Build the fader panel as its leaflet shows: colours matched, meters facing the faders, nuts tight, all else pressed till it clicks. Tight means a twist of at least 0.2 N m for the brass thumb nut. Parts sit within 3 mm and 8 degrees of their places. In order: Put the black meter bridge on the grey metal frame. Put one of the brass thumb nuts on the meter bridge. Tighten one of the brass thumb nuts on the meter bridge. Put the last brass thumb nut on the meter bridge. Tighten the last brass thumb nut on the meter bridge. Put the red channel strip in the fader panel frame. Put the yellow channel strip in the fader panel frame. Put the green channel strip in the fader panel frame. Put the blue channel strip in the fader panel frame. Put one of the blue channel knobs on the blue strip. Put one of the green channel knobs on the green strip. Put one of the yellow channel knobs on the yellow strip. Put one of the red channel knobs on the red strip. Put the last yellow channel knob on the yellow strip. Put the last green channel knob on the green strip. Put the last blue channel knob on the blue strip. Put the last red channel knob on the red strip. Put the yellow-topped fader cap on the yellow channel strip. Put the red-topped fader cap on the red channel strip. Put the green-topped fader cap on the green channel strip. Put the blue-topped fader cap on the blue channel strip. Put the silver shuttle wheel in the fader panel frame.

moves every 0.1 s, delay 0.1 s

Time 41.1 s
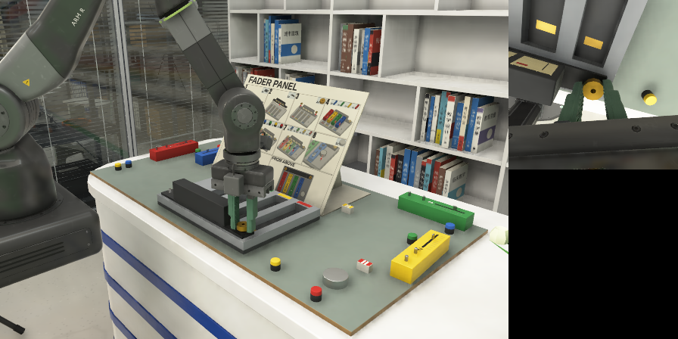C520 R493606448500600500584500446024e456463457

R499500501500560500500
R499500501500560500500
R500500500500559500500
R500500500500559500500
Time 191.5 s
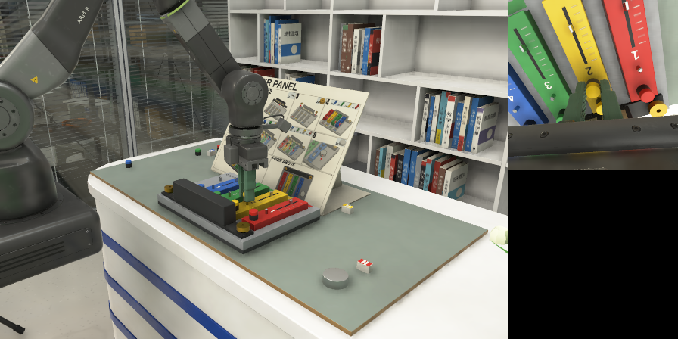C520 R495602475500600500544500410018e450462473

R500506500
R499505500
R499504501
hold
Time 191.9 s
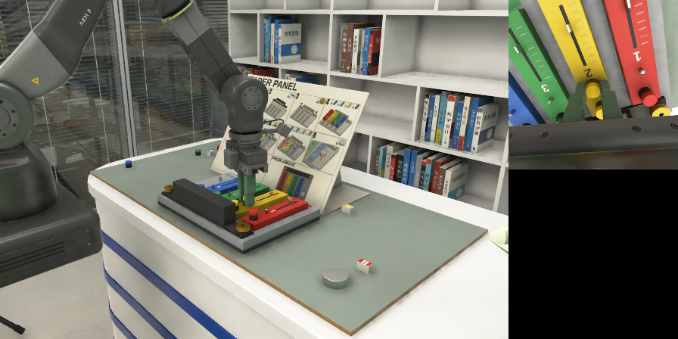C520 R495604475500600500544500410018e451464473

hold
R500502501
R500501501500500500514
R500500501500500500509
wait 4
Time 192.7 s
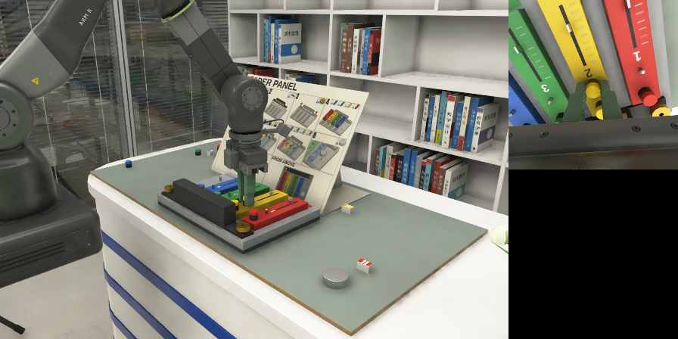C520 R495604475500600500544500410018e451464474

hold
hold
R499498499
R498492499
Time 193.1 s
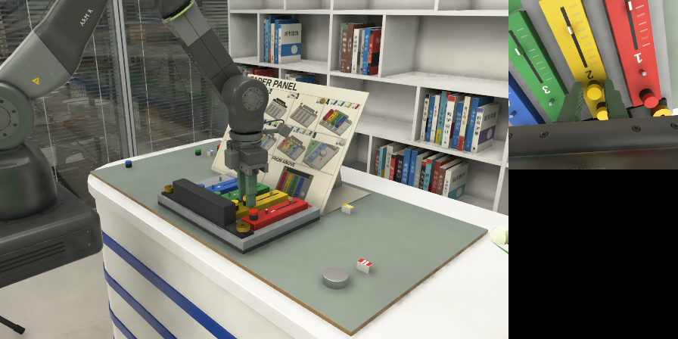C520 R495604476500600500544500410027e451464474

R498483501
R496473508
R493467519
R487476537
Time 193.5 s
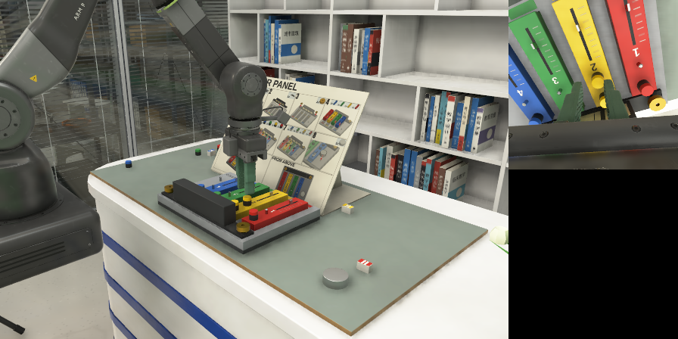C520 R494596478500600500544500410027e446460472

R482490552500500500508
R480498559
R479499560
R479500561
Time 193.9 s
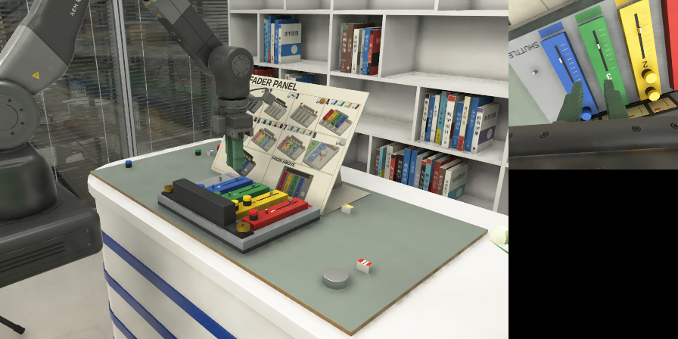C520 R485591504500600499544499410035e435457484

R479500561
R479500561
R479499561
R480500561
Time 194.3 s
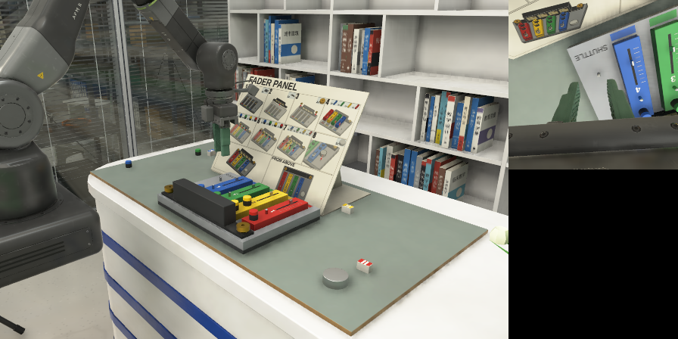C520 R478591527500600499544499410035e430460494

R480500561
R479500560
R479499560
R480499560
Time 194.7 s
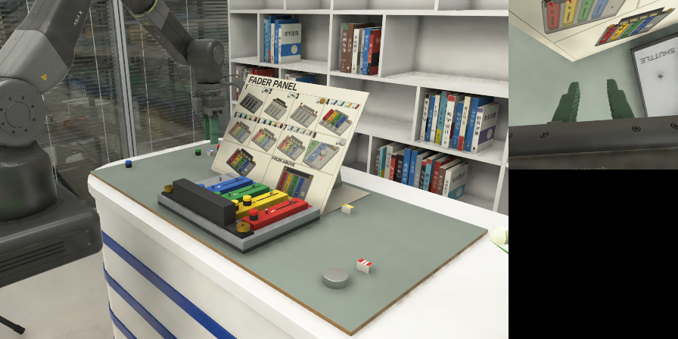C520 R469592554500600499544499410035e424465507

R480500560
R480500560
R480502559
R482510552
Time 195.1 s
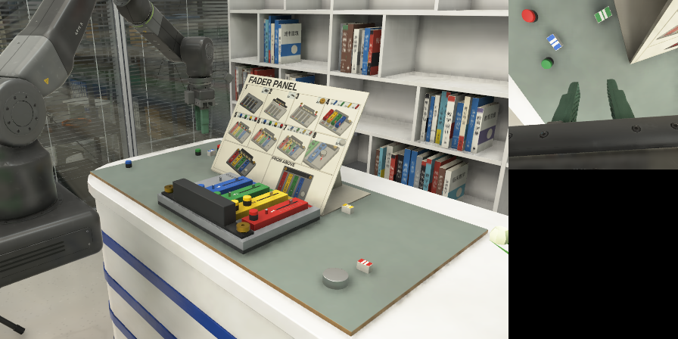C520 R460592581500600499544499410035e418475519

R485519544
R490528529
R495532515
R498528506
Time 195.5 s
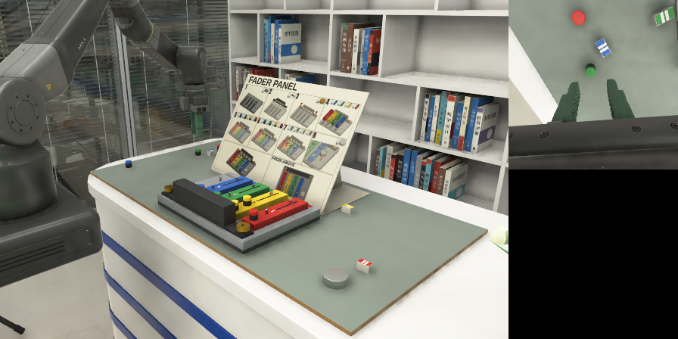C520 R454602597500600499544499410035e415488531

R500519501
R500510499
hold
hold
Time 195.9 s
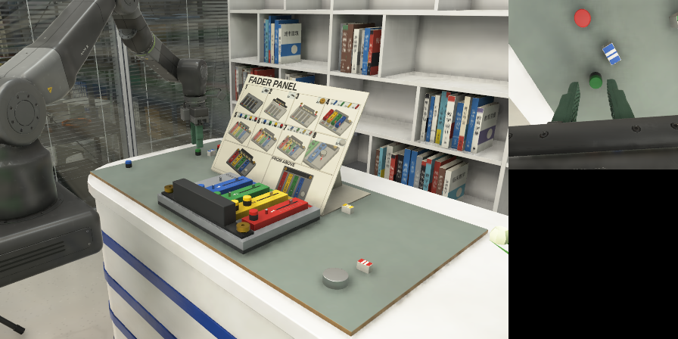C520 R454609599500600499544499410035e416495535

hold
hold
hold
R501498498
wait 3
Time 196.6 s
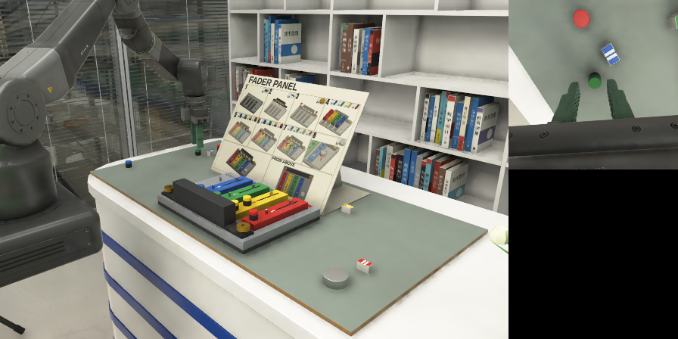C520 R454609598500600500544500410035e416494535

R500506497
R500512496
R500514497
R500512499
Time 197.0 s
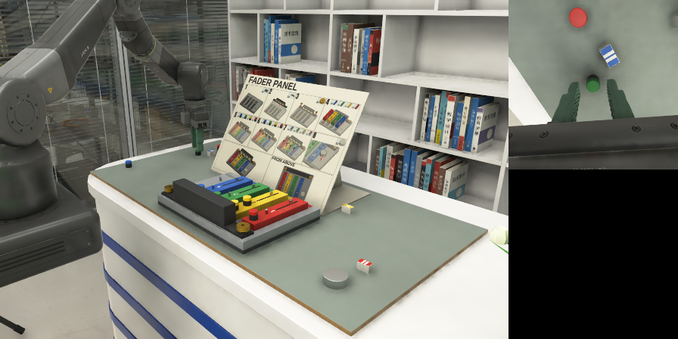C520 R454612598500600500544500410035e417496535

R500507499
R500502499501500500466
hold
hold
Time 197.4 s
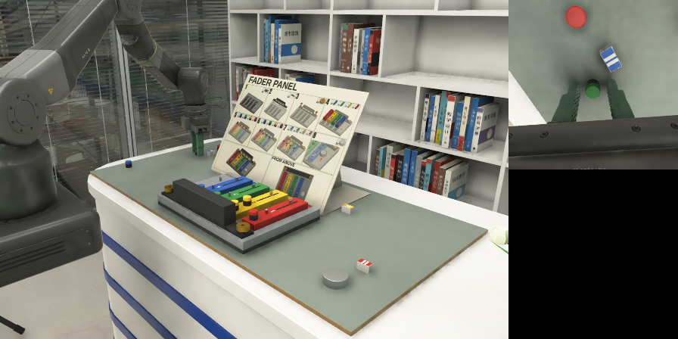C520 R454615598500600500544500410035e417498536

hold
hold
hold
R500497499
R500491499
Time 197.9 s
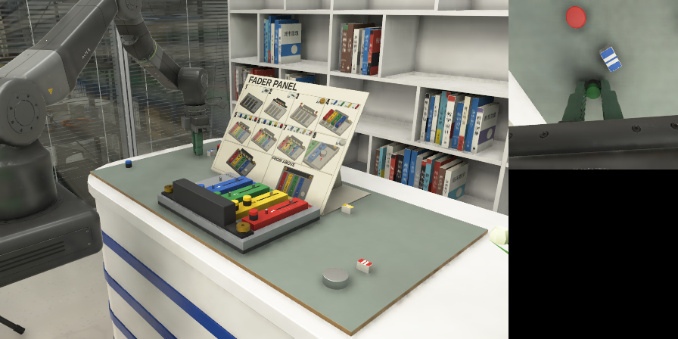C520 R454615598500600500544500410018e417498536

R500483497
R503475486
R507471472
R512476456
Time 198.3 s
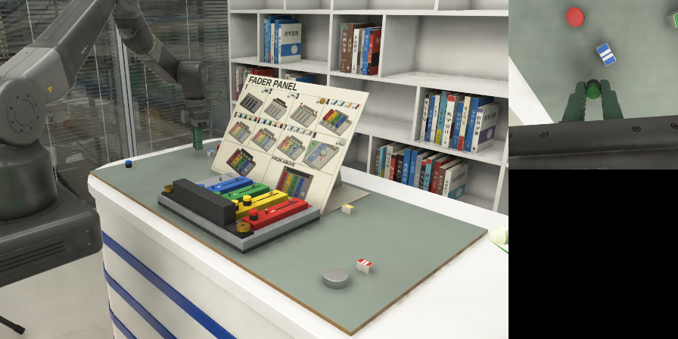C520 R455609595500600500544500410018e417492533

R515487444
R517492438
R517492437
R517492437
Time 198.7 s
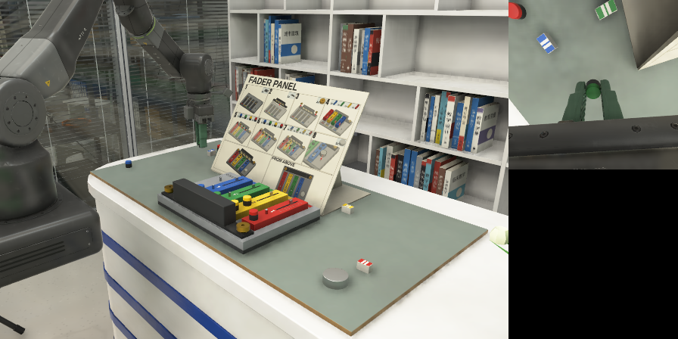C520 R461602573500600501544501410018e421478521

R517493438499500500500
R517493438
R516493438
R516493438
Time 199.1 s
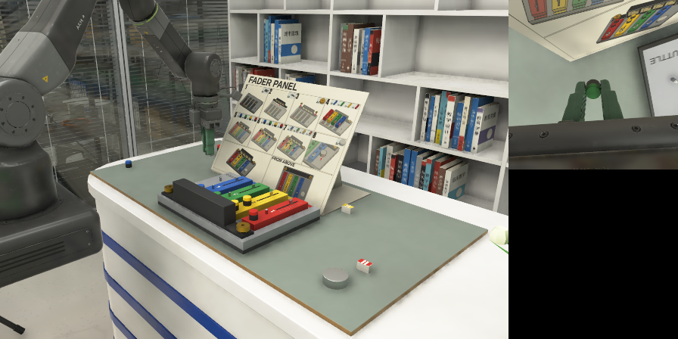C520 R469599543500600500544501410018e427465505

R516492438
R517492438
R517493438
R517493438
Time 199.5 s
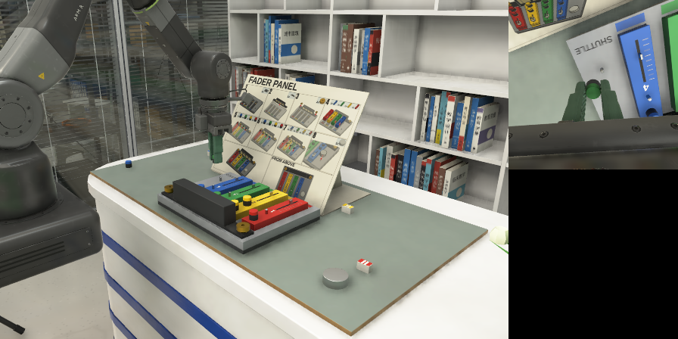C520 R476596520500600501544501410018e431460494

R516494439
R515499445
R512506454
R507512473
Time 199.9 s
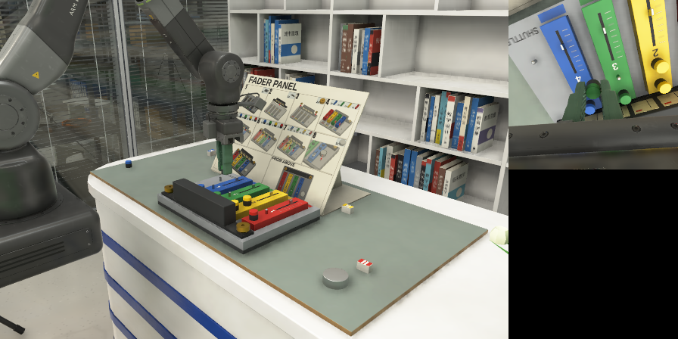C520 R483594494500600501544501410018e437457480

R502515490
R500510499
hold
hold
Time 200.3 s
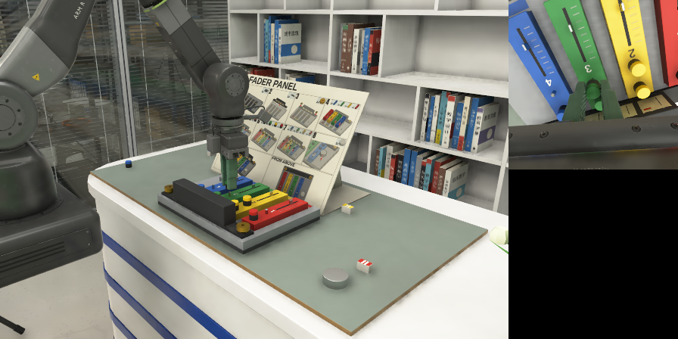C520 R485600487500600500544500410018e442459479

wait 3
R499500500
R498500501
hold
hold
